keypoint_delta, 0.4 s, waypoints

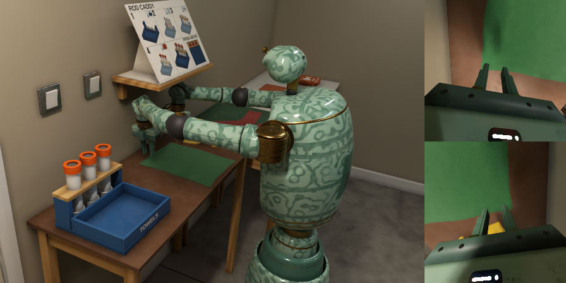R -116 751 1667, 0 99 -13, -89 5 45, 28. L -218 746 1474, 8 99 7, 89 -4 -45, 27. Base. Camera 805, 3 42 91, 100 -7 0

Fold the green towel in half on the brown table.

R500500500 L500500500 B523499500
